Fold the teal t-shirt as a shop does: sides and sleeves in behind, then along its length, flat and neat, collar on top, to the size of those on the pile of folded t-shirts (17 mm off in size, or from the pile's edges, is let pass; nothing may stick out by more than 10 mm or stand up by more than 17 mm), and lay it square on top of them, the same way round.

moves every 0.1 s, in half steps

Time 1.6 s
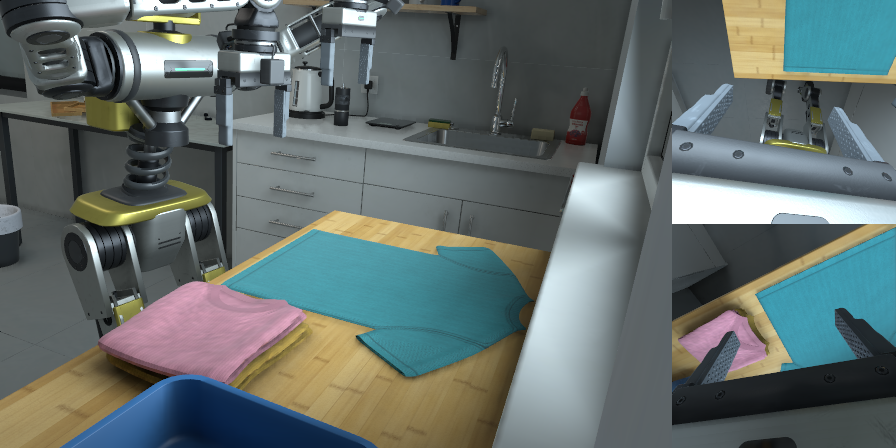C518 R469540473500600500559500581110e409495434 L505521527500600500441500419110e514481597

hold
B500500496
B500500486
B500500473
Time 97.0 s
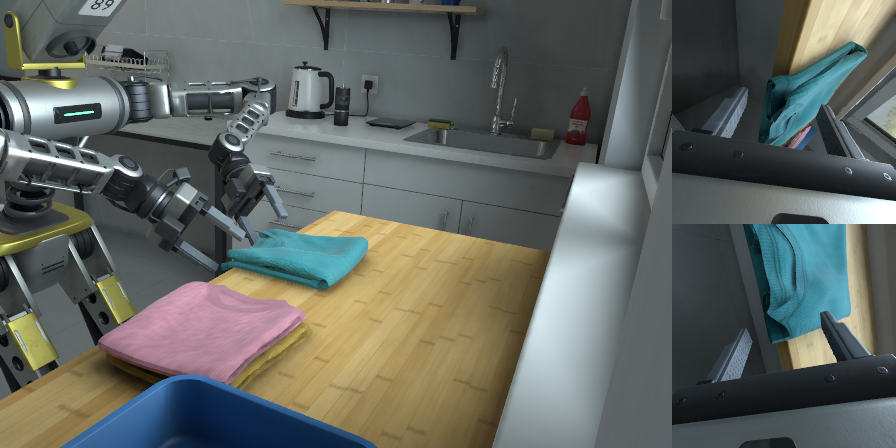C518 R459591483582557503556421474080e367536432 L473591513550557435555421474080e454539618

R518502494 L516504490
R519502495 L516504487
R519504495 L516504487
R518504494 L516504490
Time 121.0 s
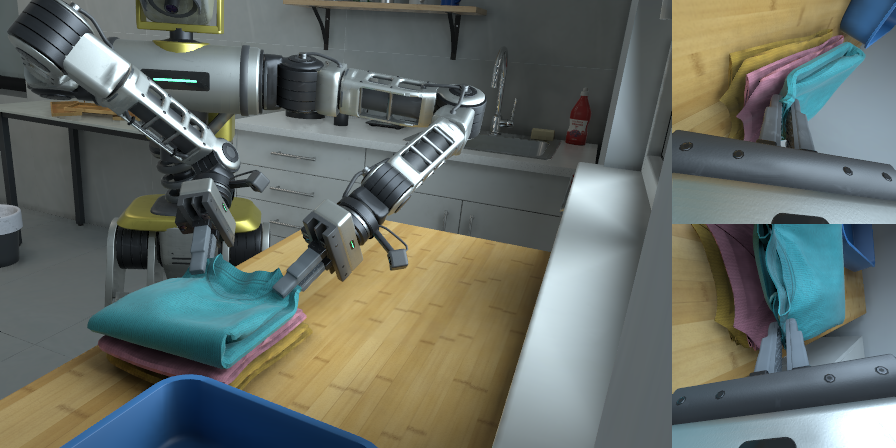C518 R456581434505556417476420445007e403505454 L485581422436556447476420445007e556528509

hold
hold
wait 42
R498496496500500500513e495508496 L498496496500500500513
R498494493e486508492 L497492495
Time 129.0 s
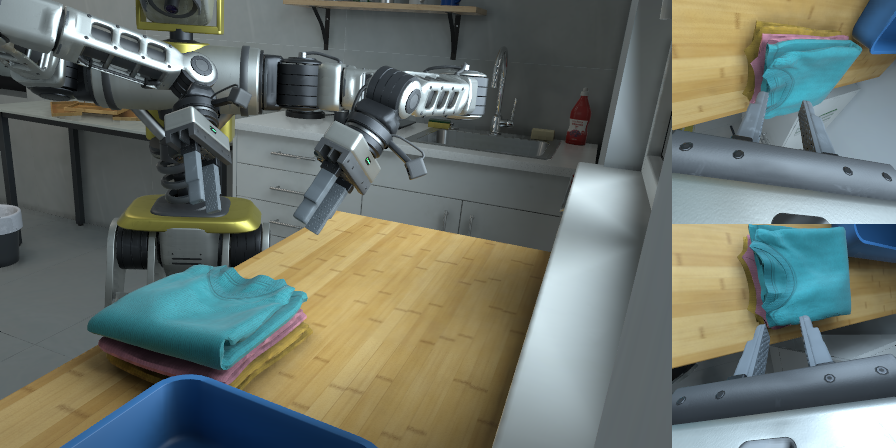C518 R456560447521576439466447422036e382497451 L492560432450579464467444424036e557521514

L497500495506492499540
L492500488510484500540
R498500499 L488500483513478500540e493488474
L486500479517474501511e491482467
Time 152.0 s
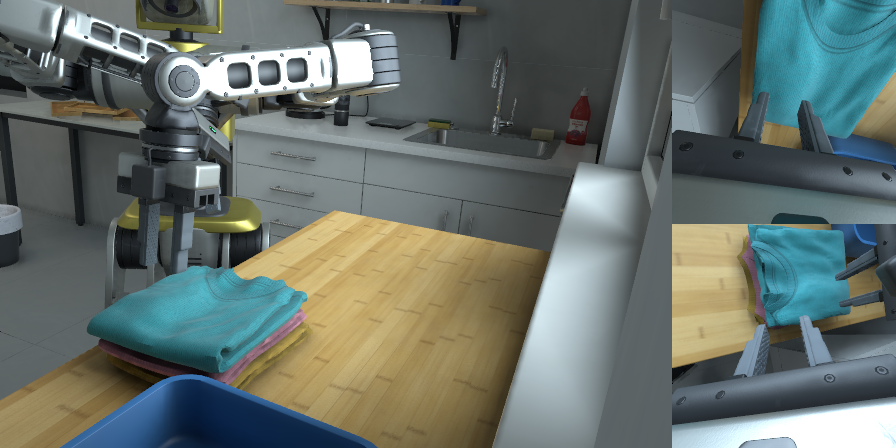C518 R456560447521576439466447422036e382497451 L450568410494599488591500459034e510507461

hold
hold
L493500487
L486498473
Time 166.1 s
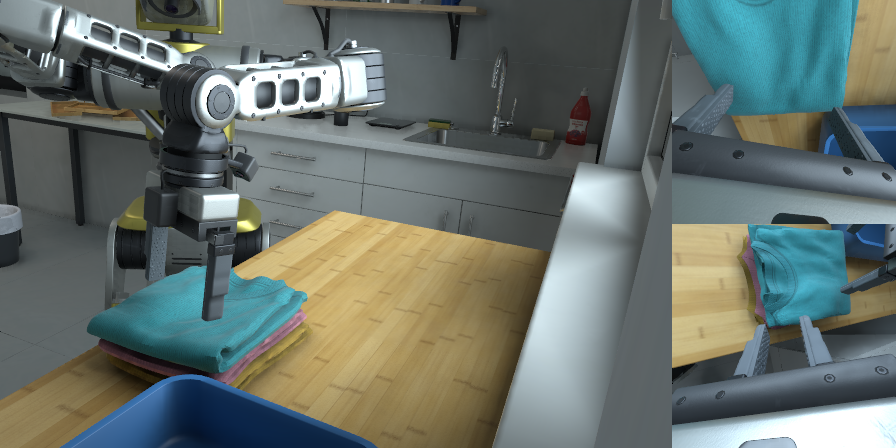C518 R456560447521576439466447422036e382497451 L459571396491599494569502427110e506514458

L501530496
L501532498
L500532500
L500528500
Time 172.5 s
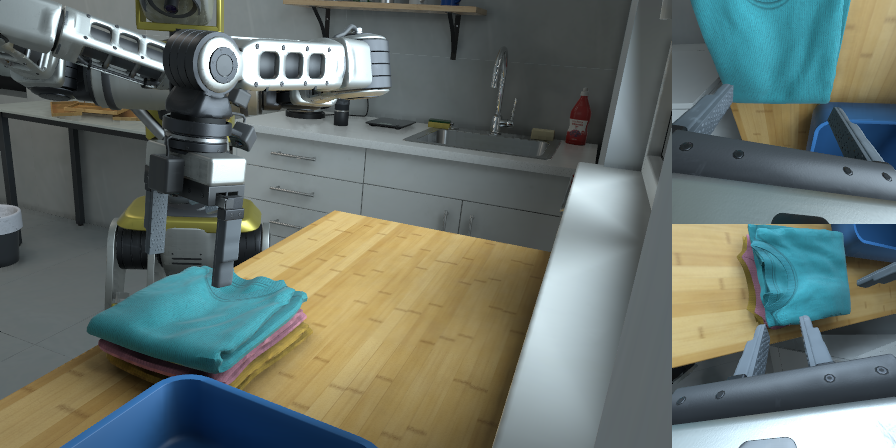C518 R456560447521576439466447422036e382497451 L461561397492599492577501436110e508509460

L525468533496492502500
L529470541496496502500
L530474539499498502500e550478530
L528480535
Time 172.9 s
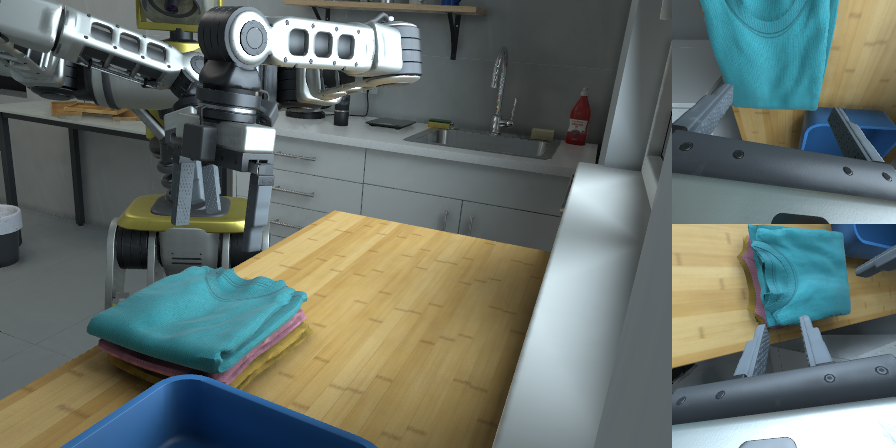C518 R456560447521576439466447422036e382497451 L467555406491599489579500438110e519504465

L517490521
hold
hold
hold
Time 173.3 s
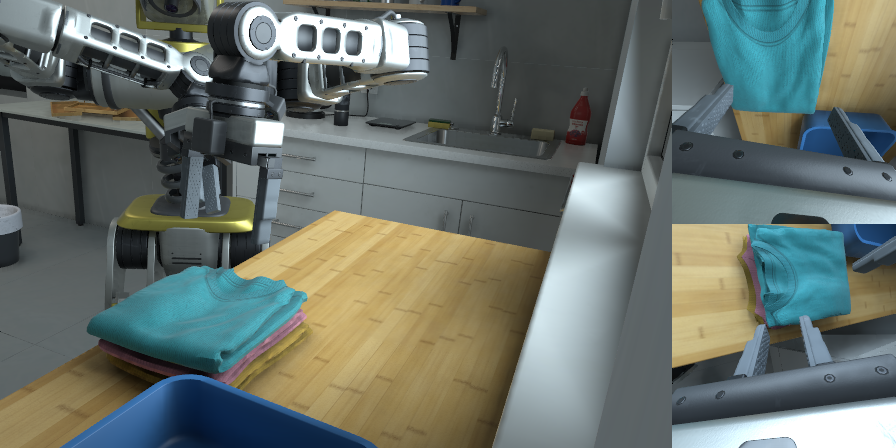C518 R456560447521576439466447422036e382497451 L469554408491599489579500438110e522503467

R496494505500500500540 L512496514500498500500
R491486511500500500540 L525490530
R486478517503500500540 L538484546500496500500
R482474519503502500534 L546482558500494500500
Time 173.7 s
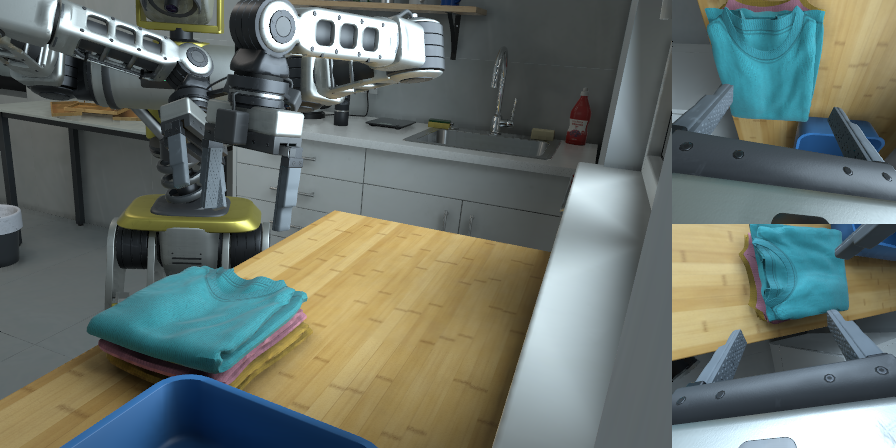C518 R453556450521577440466448422107e380495451 L475552415492599489580500440110e528503472

R479474519503502500500 L549482560500494500500
R481474521504500501500e481478508 L551482561500494500500
R479474519504500501500 L549482560500494500500
R481472521503502500500 L549482560503494500500
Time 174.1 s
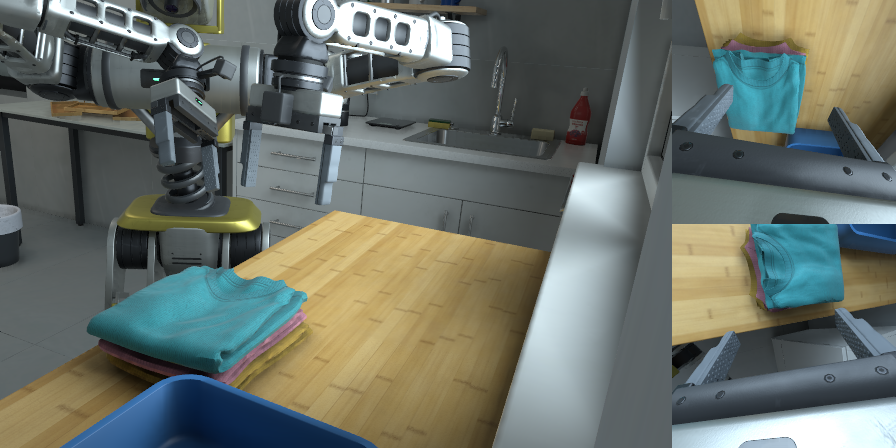C518 R449550454521579442466450420110e376491452 L486547429492599488583500444110e540502484

R481472521503502500500 L551482558503494500500
R481472518504500501500 L551482558500494500500
R481474521504500501500 L551480561500494500500
R482474519 L548482559501494498500
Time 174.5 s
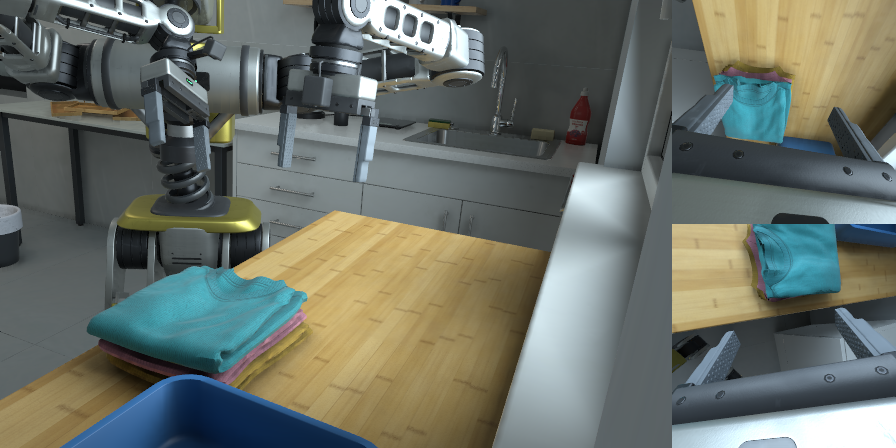C518 R445544459520580444465452419110e372488454 L497543442493599487586500448110e549505498

R486480514 L538486546503496500500
R490486510503502500500 L525490530502498501500
L513496516
R497498500500500500500
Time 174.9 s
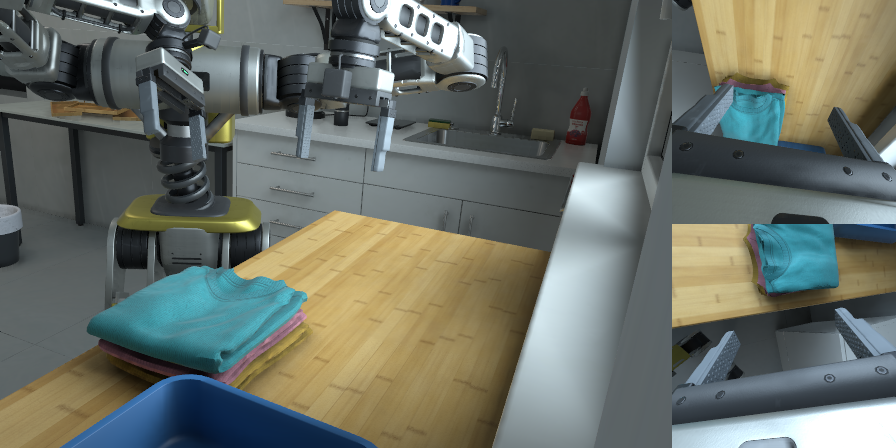C518 R443542460520581444464453419110e370486455 L502541448492599488586500449110e553507506

hold
hold
hold
hold
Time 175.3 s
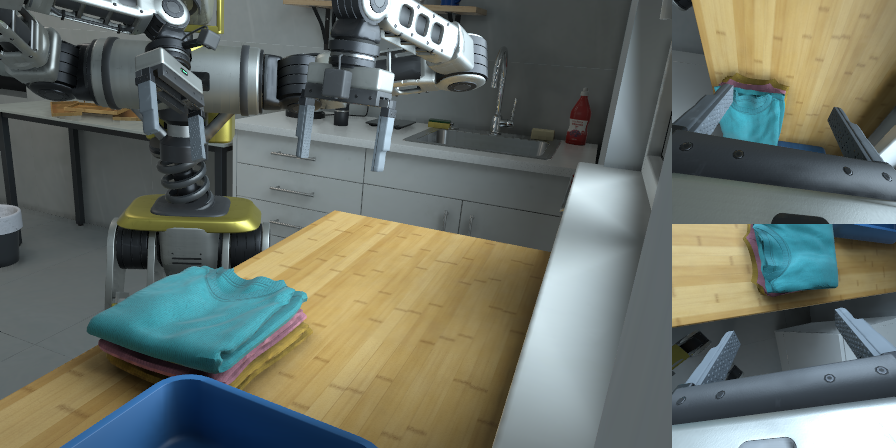C518 R443542460520580444465453419110e370486455 L502542448492599488586500449110e553507505

hold
hold
hold
hold
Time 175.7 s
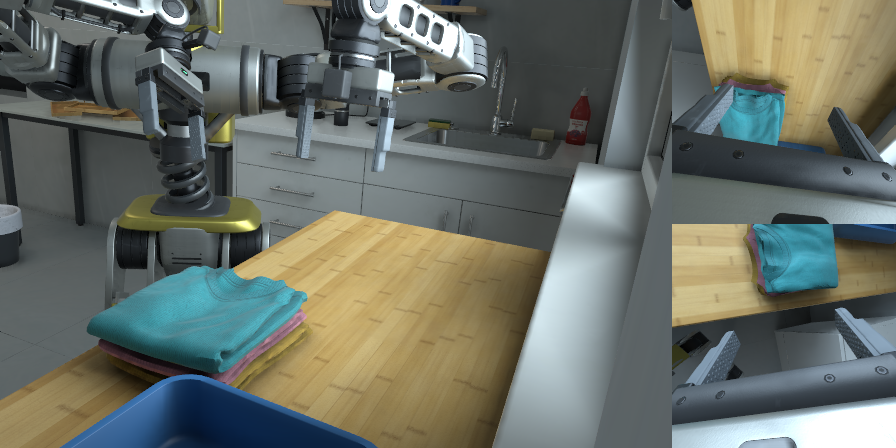C518 R443542460520580444465453419110e370486455 L502542448493599488586500449110e553507505

done
